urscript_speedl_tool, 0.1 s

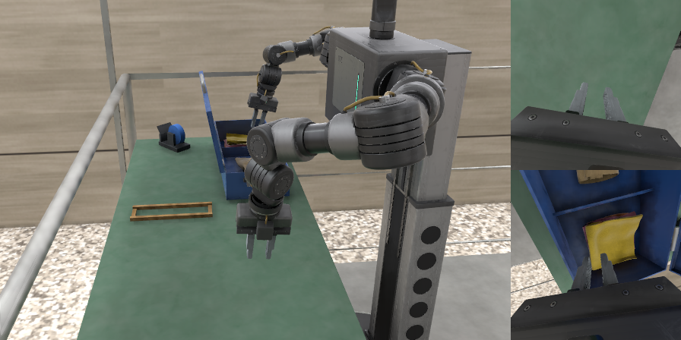R 5 680 1935, -25 97 1, -96 -24 -14, 19. L 8 624 943, -9 98 20, 99 7 8, 30. Base. Camera 786, 0 41 91, 100 0 0

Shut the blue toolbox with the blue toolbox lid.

speedl(in_tool([0.012, 0.039, -0.097, -0.19, -0.08, -0.01]), a=5) # right
rq_move(200) # right
speedl(in_tool([0.000, 0.000, 0.000, 0.00, 0.00, 0.00]), a=5) # left
rq_move(186) # left
set_base([0.000, 0.000, 0.00])
